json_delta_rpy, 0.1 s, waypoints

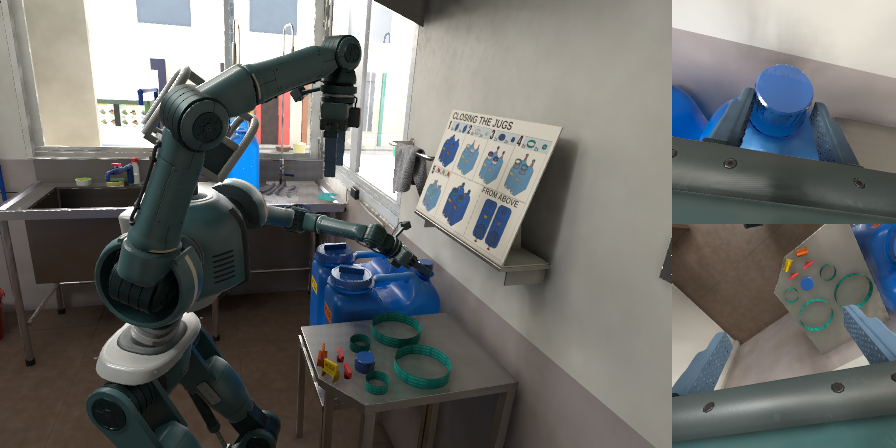R 352 -24 1316, 0 0 -100, 0 100 0, 110. L 594 454 911, 77 32 -55, 38 -92 0, 55. Base. Camera 467 -880 1482, -12 94 -32, 99 14 6

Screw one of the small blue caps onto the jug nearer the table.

{"right": {"position": {"x": 0.1, "y": 0.1, "z": -0.1}}, "left": {"position": {"x": 21.8, "y": 0.4, "z": 0.6}, "rotation": {"roll": 0.0, "pitch": -0.3, "yaw": 0.4}}, "base": {"forward": -0.1, "left": 0.2, "turn_left": 0.1}}
